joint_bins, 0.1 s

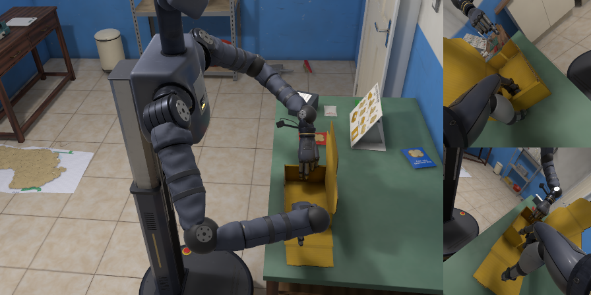R joints 26 46 -37 88 98 -80 -85, 433 -218 933, -3 17 -98, -20 96 17, 67, tips 16 -9 124, 15 102 125, 6 44 75, -10 40 67, -21 39 61. L joints 45 43 -75 89 90 -46 -59, 458 124 870, 4 -2 -100, -3 100 -2, 35, tips 15 -22 125, 24 -72 125, 6 -72 126, -10 -39 65, -22 -40 60. Torso joints 840. Base. Camera 385 -1195 1987, -14 79 -60, 99 13 -6

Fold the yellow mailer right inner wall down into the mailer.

126 129 128 128 128 129 126 125 128 130 126 128 126 128 128 128 128 128 128 128 128 128 128 128 128 128 128 128 128 128 93 128 128 128 128 128 128 128 128 128 128 128 128 128 128 128 128 128 128 128
